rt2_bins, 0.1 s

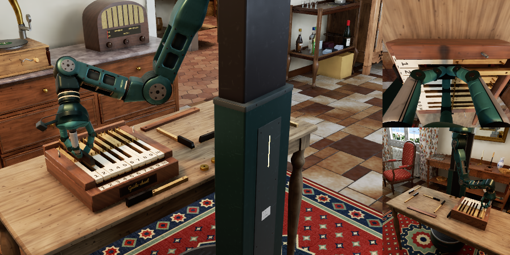R 251 356 123, 3 -6 -100, 80 -59 6, 8, tips 0 -9 152, 7 4 152, -17 10 153. Base. Camera -769 934 680, 64 -66 -40, -73 -68 -3

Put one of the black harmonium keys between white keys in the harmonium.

0 128 128 127 128 127 128 255 128 128 128 128 128 128 128 128 128 128 128 128
